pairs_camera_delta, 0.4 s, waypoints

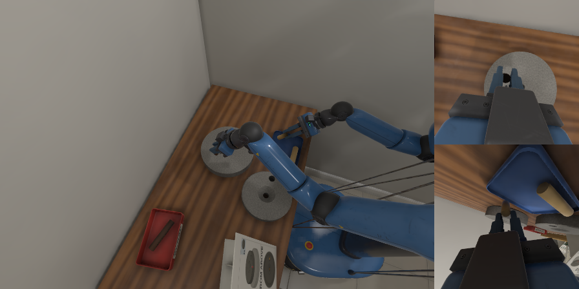R 315 -47 902, -69 35 63, 35 93 -13, 18. L -8 14 823, -52 22 83, 41 -79 46, 18. Base. Camera 861, -8 -49 -87

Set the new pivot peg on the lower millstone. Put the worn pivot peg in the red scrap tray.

R: position x=-71 y=+1 z=-18 rotation rx=+24.5 ry=-11.7 rz=-23.8 grip=-18 | L: position x=-80 y=+81 z=-39 rotation rx=-3.1 ry=-11.8 rz=-10.6 grip=-18 | base forward=+0 left=+0 turn_left=+0.0
